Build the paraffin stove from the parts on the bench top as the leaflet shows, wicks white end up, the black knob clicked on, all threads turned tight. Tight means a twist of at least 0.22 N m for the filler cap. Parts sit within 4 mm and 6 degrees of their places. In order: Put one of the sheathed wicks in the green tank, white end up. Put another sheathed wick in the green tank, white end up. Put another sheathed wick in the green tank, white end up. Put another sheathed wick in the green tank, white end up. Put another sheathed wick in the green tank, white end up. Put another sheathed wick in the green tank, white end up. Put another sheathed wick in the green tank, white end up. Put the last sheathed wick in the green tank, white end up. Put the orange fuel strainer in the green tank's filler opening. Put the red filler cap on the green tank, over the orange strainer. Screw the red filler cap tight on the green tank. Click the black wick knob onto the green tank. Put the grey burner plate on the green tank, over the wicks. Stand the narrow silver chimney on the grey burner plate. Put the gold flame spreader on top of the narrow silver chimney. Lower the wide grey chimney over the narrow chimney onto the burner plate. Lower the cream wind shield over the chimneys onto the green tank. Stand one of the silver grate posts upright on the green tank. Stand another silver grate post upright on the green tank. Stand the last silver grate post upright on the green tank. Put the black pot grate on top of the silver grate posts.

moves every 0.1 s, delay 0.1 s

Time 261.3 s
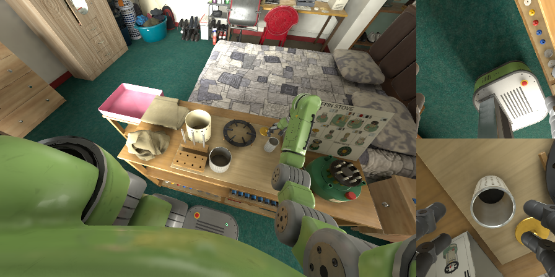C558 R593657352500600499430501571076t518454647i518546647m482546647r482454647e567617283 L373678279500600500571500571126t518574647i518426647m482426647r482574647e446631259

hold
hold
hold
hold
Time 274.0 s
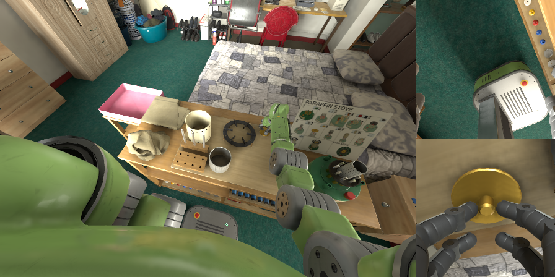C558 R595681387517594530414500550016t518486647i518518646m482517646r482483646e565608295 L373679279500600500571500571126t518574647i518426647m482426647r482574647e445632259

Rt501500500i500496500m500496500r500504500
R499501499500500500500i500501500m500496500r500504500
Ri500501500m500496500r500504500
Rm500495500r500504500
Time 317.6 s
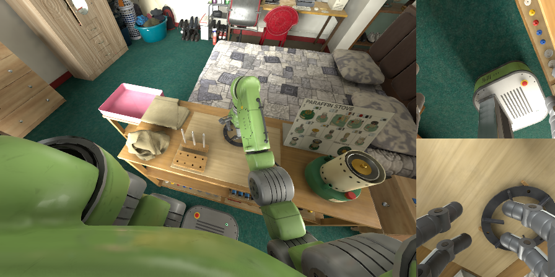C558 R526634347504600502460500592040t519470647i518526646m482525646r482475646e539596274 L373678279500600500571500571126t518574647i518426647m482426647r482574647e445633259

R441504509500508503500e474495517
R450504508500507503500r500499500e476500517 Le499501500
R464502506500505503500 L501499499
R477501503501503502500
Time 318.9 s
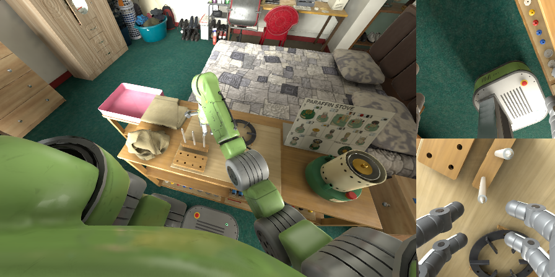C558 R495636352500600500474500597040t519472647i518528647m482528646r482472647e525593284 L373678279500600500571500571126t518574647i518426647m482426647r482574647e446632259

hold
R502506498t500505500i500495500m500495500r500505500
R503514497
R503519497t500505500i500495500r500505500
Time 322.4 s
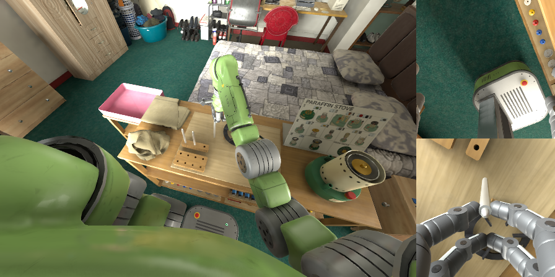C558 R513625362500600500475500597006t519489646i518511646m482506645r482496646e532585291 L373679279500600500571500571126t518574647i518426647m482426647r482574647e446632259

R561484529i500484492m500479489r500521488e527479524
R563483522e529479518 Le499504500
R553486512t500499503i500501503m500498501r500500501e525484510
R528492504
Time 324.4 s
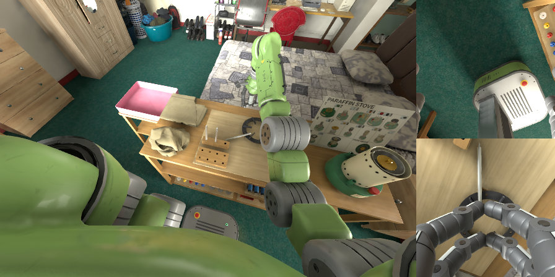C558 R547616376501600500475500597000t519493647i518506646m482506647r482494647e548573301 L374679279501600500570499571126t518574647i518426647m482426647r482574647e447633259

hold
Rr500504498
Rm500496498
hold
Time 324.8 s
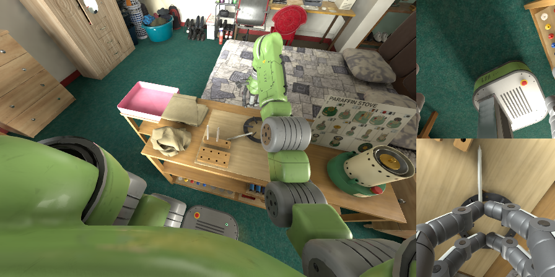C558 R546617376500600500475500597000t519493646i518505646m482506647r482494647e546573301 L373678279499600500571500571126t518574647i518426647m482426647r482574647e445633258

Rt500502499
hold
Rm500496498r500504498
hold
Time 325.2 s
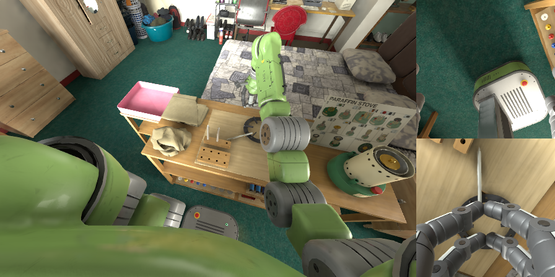C558 R546617376500600500475500597000t519492646i518505646m482506647r482494647e548573301 L373679279500600500571500571126t518574647i518426647m482426647r482574647e446633259

hold
R501502498500494500500t500502499i500498499m500497498r500503498
R499504498499487500500t500495500i500506500m500505500r500495500
R499507497499479500500t500484501i500517501m500517501r500483501
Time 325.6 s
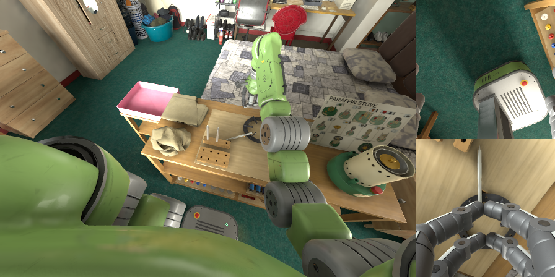C558 R546617376500600500472500596000t519492646i518505646m482507646r482494646e547573301 L373678279500600500571500571126t518574647i518426647m482426647r482574647e445633259

R501509497499473499500t500480501i500522501m500523501r500477501e500503502
R502512497498469499500t500485500e499504502
R502512498498467500500m500510500r500490500e499506503
R502512498498466500500m500503500e499504502
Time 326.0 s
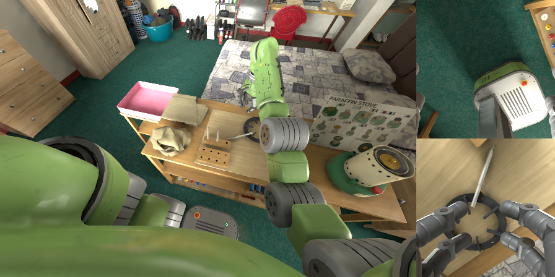C558 R546621376502600497439503579035t519474647i518524647m482526647r482474647e547574302 L373678279500600500570500571126t518574647i518426647m482426647r482574647e446633259

R502512497498466499500r500500499e498505502
R501511497498467499500t500501500m500499499e498505501
R501511497498467500500i500500499e498505501
R501510498498466500500r500501500e498507501 Le500499500
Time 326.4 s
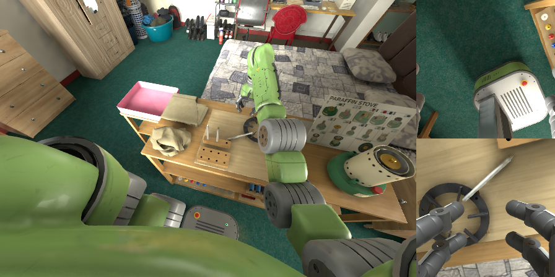C558 R547626375504600495408506539040t519472646i518528647m482529647r482472646e546576302 L373678279500600500571500571126t518574647i518426647m482426647r482574647e445633259

R502511497498466499500m500499500e498506500
R502511497498466499500i500499500e498507499
R501512497498466500500e498509498
R501515497498466500500e498509497
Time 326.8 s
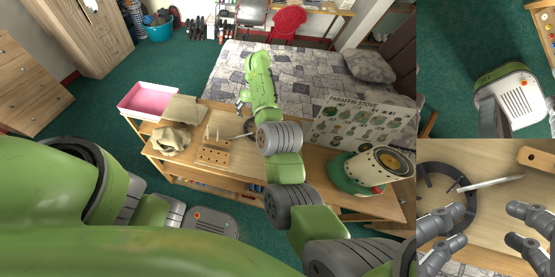C558 R547631375507600495401507490039t519473646i518528646m482528646r482472646e545579301 L373678279500600500571500571126t518574647i518426647m482426647r482574647e445632259

R502516497498466499500e498507496
R502518496498466499500e498512496
R502517496498466500500e499515495 Le500500500
R502515497498467500500
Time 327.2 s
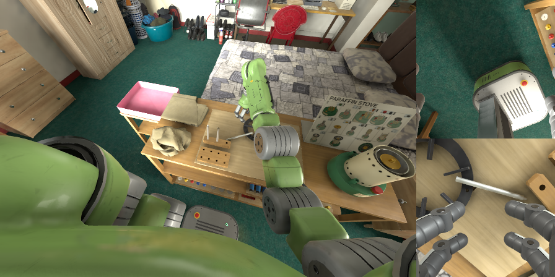C558 R547638374510599496418506442038t519473646i518527646m482527646r482472646e545583300 L373678279500600500571500571126t518574647i518426647m482426647r482574647e445632259

R501514497498467499500
R501514497498466499500
R501514497498466500500
R502514497498466500500e500513494 Le500499500
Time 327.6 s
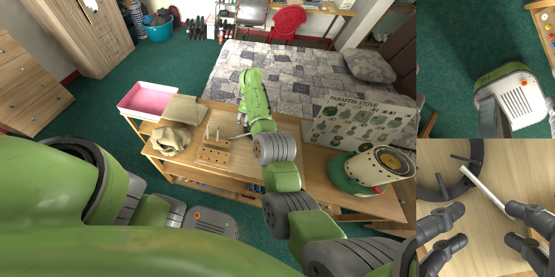C558 R548645373513599498456504410038t519473646i518527646m482527646r482472646e544586297 L373678279500600500571500571126t518574647i518426647m482426647r482574647e445632259

R502515497499466499500
R502514498499468500500
R501516498498473500500
R501526498499484500500
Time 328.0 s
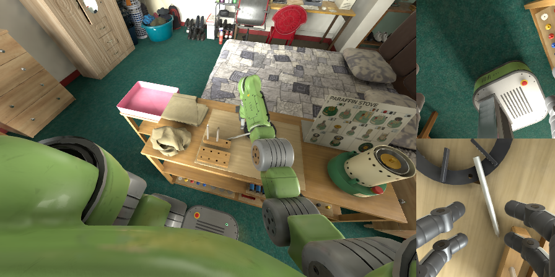C558 R548651373513599501499501400038t519473646i518527646m482527646r482472646e544591295 L373678279500600500571500571126t518574647i518426647m482426647r482574647e445632259

R501536498500494500500
R501533498
R501523498
R501511499
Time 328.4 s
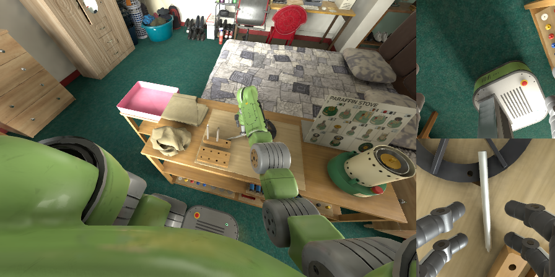C558 R548663373513599502520499402038t519473646i518527646m482527646r482473646e545596295 L373678279500600500571500571126t518574647i518426647m482426647r482574647e445632259

hold
hold
hold
R498508498501499500500t500502500i500498500m500498500r500502500
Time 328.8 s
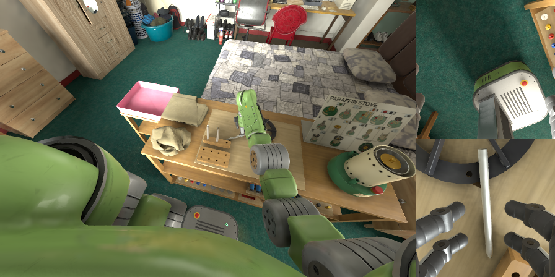C558 R549667373513599502519500402038t519473646i518527646m482527646r482473646e545598294 L373678279500600500571500571126t518574647i518426647m482426647r482574647e445632259

R496517497501498499500t500505500i500495500m500496500r500504500
R495522496500497499500m500496500r500504500
R496521497t500504500m500496500r500504500
R498519497501499500500t500504499i500494499m500494499r500506499
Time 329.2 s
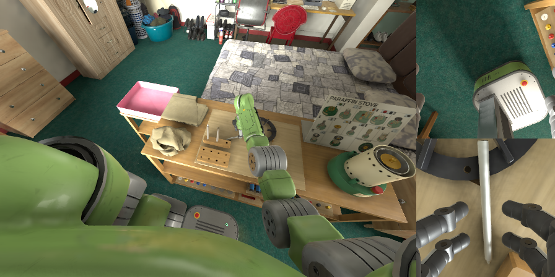C558 R547673372514599503522500402030t519477646i518523646m482524646r482476646e544601294 L373678279500600500571500571126t518574647i518426647m482426647r482574647e445632259

R500515498501499500500t500501500i500499500m500499500r500501500
R501512499t500504499i500494499m500495499r500506499
R502510499t500499501i500502501m500501501r500499501
R501506499
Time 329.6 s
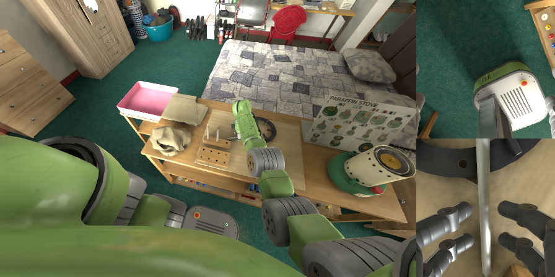C558 R546681372514599503523500403024t519480646i518520646m482520646r482479646e543603294 L373678279500600500571500571126t518574647i518426647m482426647r482574647e445632259

R501502499
Rr500499500
hold
Rt500503500i500497500m500497500r500503500
Rt500506500i500494500m500495500r500505500
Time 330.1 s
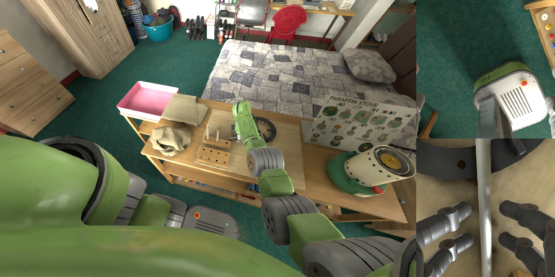C558 R547682372514599503523500403026t519479647i518521647m482521647r482479647e543604294 L373678279500600500571500571126t518574647i518426647m482426647r482574647e445632259

Rm500495500r500505500
Rt500506500i500494500m500495500r500505500
Rt500505500i500494500m500495500r500505500
Rt500505500i500494500m500495500r500505500
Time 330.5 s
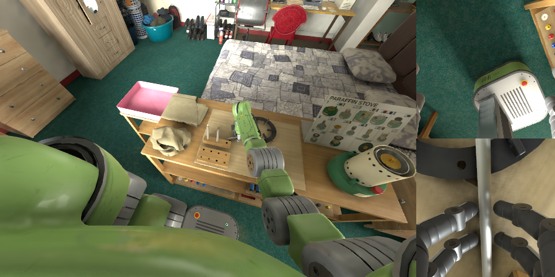C558 R547682372514599503523500403013t519486647i518515647m482516647r482484647e543604294 L373678279500600500571500571126t518574647i518426647m482426647r482574647e445632259

Rt500506500i500494500m500494500r500505500
Rt500500499i500499500m500497500r500505500
Rt500505498i500493497m500494498r500505498
Rt500512494i500483492m500484492r500514493
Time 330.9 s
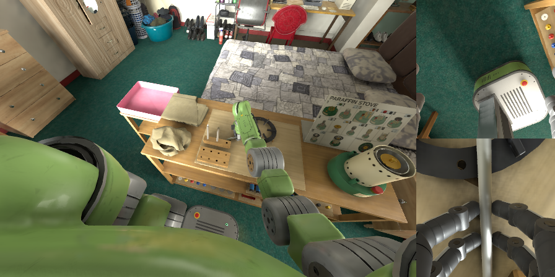C558 R547682372514599504523500403009t519488647i518513648m482513648r482488647e543604294 L373678279500600500571500571126t518574647i518426647m482426647r482574647e445632259

Rt500518491i500474486m500476487r500523487
Rt500520490i500472485m500474486r500525486
Rt500519491
hold
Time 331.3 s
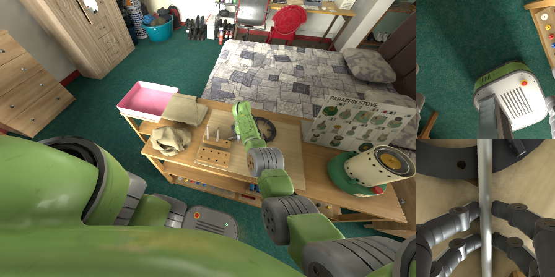C558 R547682372514599503523500403006t519490646i518512647m482511646r482489646e543604294 L373678279500600500571500571126t518574647i518426647m482426647r482574647e445632259

Rt500518491
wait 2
R500494498
R500489498
R500483498
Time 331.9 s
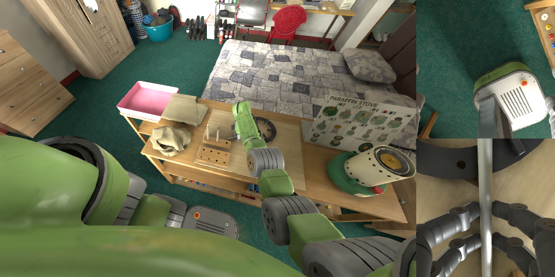C558 R547682372514599503523500403006t519490646i518512647m482511646r482489646e543604294 L373678279500600500571500571126t518574647i518426647m482426647r482574647e445632259

R501479499
R501475499
R501473499
R500474499
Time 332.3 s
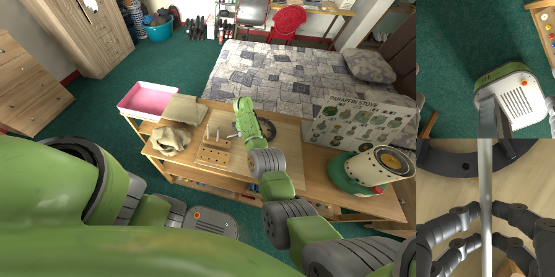C558 R547675372514599504523500403006t519490646i518512647m482511646r482489646e543602293 L373678279500600500571500571126t518574647i518426647m482426647r482574647e445632259

R501479498
R501487499
hold
hold
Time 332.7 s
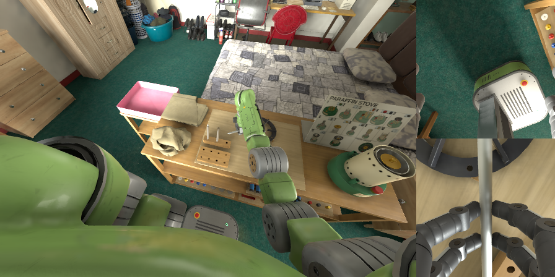C558 R547665372514599504523501403006t519490646i518512647m482511646r482489646e544599292 L373678279500600500571500571126t518574647i518426647m482426647r482574647e445632259

hold
hold
R504495496500506502500
R509491493501512503500
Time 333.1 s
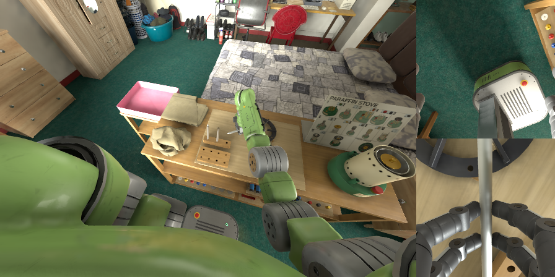C558 R547665372514599503523500403006t519490646i518512647m482511646r482489646e543599292 L373678279500600500571500571126t518574647i518426647m482426647r482574647e445632259

R514486490502519504500
R518483488502525506500
R521482487502529507500
R522483487502530507500
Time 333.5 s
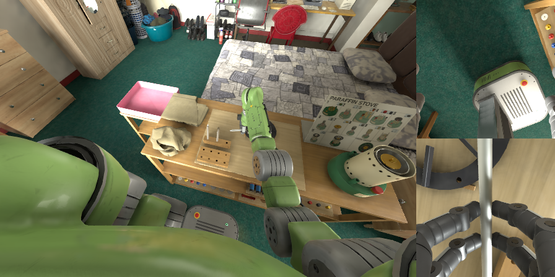C558 R551661369510599503502503400006t519490646i518512647m482511646r482489646e547599289 L373678279500600500571500571126t518574647i518426647m482426647r482574647e445632259

R523483487503530507500e514500489
R525483487503531507500
R526484487502531507500
R526486487502530507500
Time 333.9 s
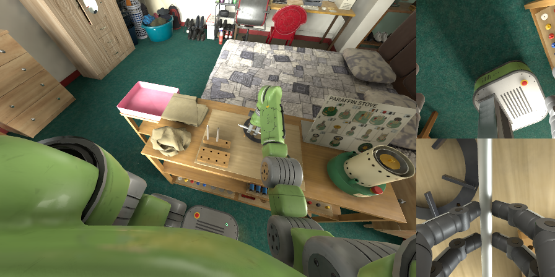C558 R561653363500600506453505412006t519490646i518512647m482511646r482490646e553601283 L373678279500600500571500571126t518574647i518426647m482426647r482574647e445632259

R527486488503529507500
R529487487504529506500
R533487485509528503500
R537487483513527499500
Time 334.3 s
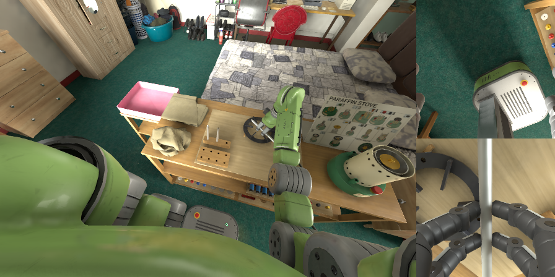C558 R572648359493599512419502441006t519490646i518512647m482511646r482490646e559604278 L373678279500600500571500571126t518574647i518426647m482426647r482574647e445632259

R540487482515527497500
R541489483516527497500
R543492484516527497500
R544494485516526496500
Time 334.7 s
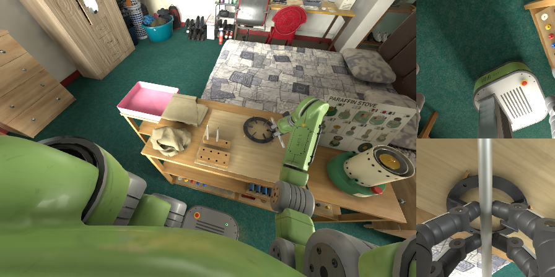C558 R587643353503595532404512474006t519490646i518512647m482511646r482490646e560613265 L373678279500600500571500571126t518574647i518426647m482426647r482574647e445632259

R546495485516526496500
R546496485516527497500i500472485r500523488
R545497485516527497500
R544498484516527496500
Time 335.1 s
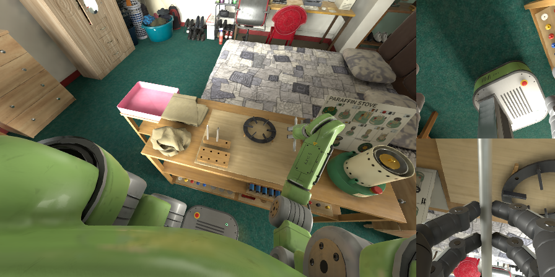C558 R609640347526583549404517522006t519490646i518512647m482511646r482490646e560621255 L373678280500600500571500571126t518574647i518426647m482426647r482574647e445632259

R542498483516527496500
R539498483516527496500
R536498482516527496500
R534498481515526496500
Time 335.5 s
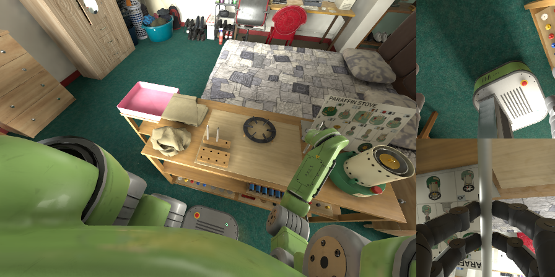C558 R626639341547571553418512556006t519490646i518512647m482511646r482490646e559627249 L373678280500600500571500571126t518574647i518426647m482426647r482574647e445632259

R533498479514522494500
R534498476511516491500
R534498471509511488500
R533497466508509486500
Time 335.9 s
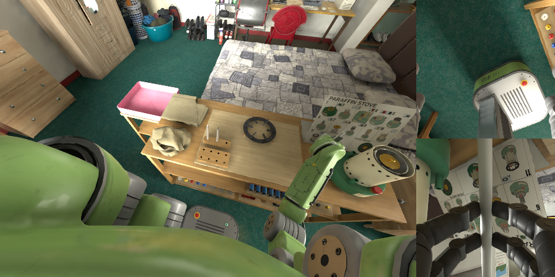C558 R641638333569556546443502582006t519490646i518512647m482511646r482490646e557631244 L373678280500600500571500571126t518574647i518426647m482426647r482574647e445632259

R529497461507508484500
R525497458507508483500
R521498455508508483500
R520497455508508483500
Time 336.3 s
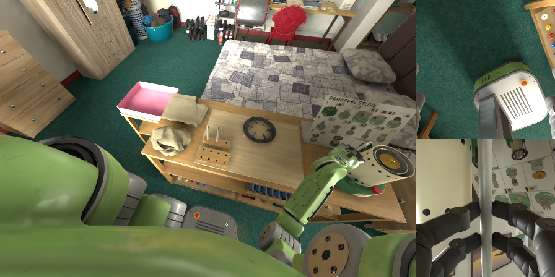C558 R656636316585532541456502590006t519490646i518511647m482511646r482490646e551635236 L373678280500600500571500571126t518574647i518426647m482426647r482574647e445632259

R520499458508508483500
R521502465507508484500
R521505477504505489500
R520506488502502495500
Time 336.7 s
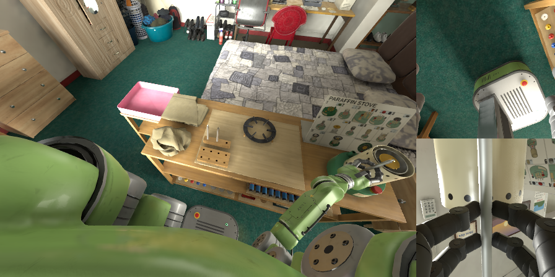C558 R665634298594506533467501594006t519490646i518511647m482511646r482490646e546638230 L373678280500600500571500571126t518574647i518426647m482426647r482574647e445632259

R518507495501501498500
R515507499
R509504500
hold
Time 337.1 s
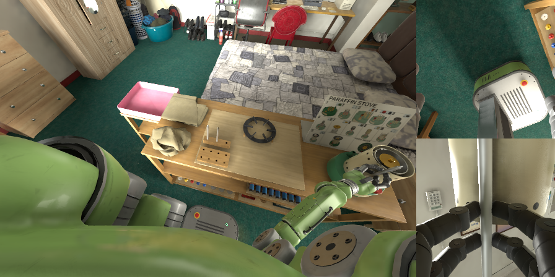C558 R672637295595501532468500595006t519490646i518511647m482511646r482490646e549639233 L373678280500600500571500571126t518574647i518426647m482426647r482574647e445632259

R500500499
hold
R500500499
R500502499
R499504499
